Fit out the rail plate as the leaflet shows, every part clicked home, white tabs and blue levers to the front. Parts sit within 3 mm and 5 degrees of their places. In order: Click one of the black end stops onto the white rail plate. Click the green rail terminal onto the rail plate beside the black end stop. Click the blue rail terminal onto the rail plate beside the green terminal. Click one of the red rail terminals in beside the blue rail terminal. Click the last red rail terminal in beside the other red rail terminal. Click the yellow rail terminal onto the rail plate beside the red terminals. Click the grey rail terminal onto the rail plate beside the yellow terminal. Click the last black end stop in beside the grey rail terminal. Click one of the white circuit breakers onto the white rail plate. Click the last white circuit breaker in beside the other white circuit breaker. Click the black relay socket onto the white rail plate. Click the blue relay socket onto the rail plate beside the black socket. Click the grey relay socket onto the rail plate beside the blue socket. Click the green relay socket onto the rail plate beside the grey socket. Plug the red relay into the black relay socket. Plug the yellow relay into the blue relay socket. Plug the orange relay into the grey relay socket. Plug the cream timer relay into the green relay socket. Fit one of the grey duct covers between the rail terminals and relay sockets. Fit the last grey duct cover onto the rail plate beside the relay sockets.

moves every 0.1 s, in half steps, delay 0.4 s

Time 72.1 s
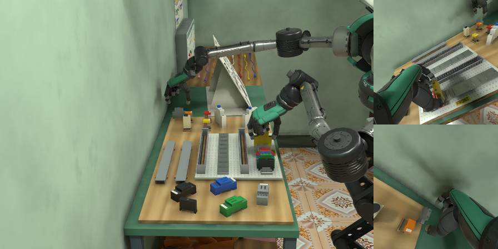C522 R487644670504598520402500521044t515506625i515587626m507544574r490541566l479539560e593585652 L556639566501598521600500492032t513485624i514422625m506455562r490457556l478458551e584609469

R502530500 L500526500
R500520502t500501500i500499500 L502530500
R500510500t500504500i500497500 L502528498
R500504498 L500522498
R500500498i500496500 L500516498
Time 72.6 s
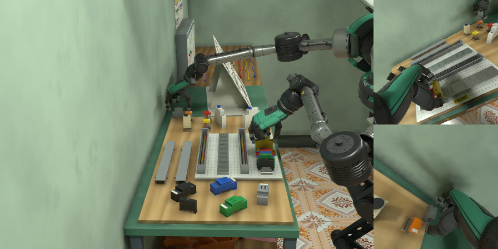C522 R487652670505598521402501520044t515506625i515587626m507544574r490541566l479539560e592588650 L557643566503597523600499494032t514485624i514422625m506455562r490457556l478458551e585611468

Rt500503500i500496500 L500510498
Rt500503500i500496500 L500506500
Rt500503500i500496500 L500504500
Rt500503500i500495500 L500504500
Rt500503500i500498500 L500504500
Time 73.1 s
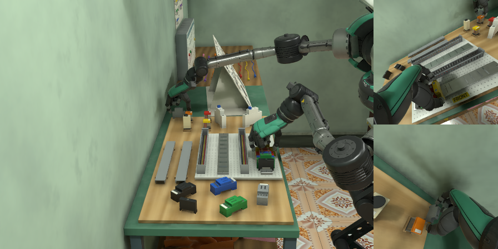C522 R487654670505598521402500520039t515510625i515584626m507544574r490541566l479539560e592589649 L557649565503597523600499494032t514485624i514422625m506455562r490457556l478458551e587613467

Ri501496500 L502504500
Rt501512498i502488498m500500498r500500498l500501498
Rt501520497i502480496m500500497r500500497l501500497 L500502500
Rt502522496i502479495m500500497l501501497
Rt502523496i502478495m500500497r500500497l501501497
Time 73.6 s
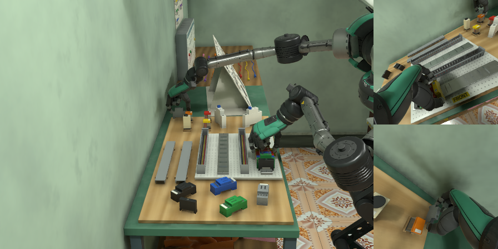C522 R487654670505598521402500520034t515513625i515579626m507544574r490541566l479539560e592589649 L557650565503597523600499494032t515485624i514422625m506455562r490457556l478458551e587614467

Rt502524496m500500497r500500497 L500502500
Rm500500497l500500498 L500506500
Rm500500497r500500497l500500498 L500508500
L500508500
Rm500500497r500501497l500501498 L500508498
